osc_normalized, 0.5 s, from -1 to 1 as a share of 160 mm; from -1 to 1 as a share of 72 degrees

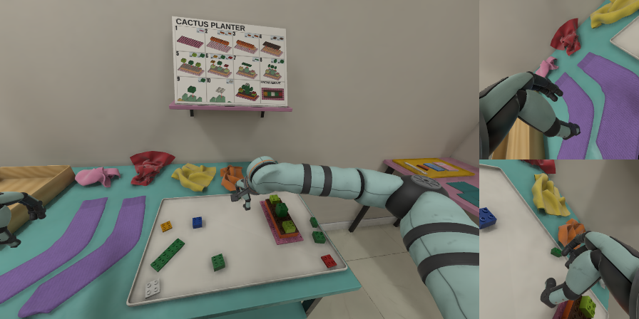R 585 -151 102, -1 0 -100, 100 10 -1, 29, tips 13 11 91, 13 69 92, 5 37 62. L 522 336 186, 0 0 -100, -100 -8 0, 53, tips 13 -6 104, 18 -72 106, 3 -72 105. Base. Head -15 18. Camera 209 -23 503, 83 -24 -51, -25 -97 6

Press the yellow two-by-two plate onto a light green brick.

[0.129, 0.861, -0.150, 0.002, -0.001, 0.116, 0.36, 0.000, 0.003, 0.002, 0.002, -0.014, -0.003, 0.001, 0.000, 0.001, 0.000, 0.002, -0.001, 0.000, 0.000, 0.000, -0.32, 0.000, 0.000, 0.000, 0.000, 0.000, 0.000, 0.000, 0.000, 0.000, 0.000, 0.000, 0.000, 0.000, 0.000]
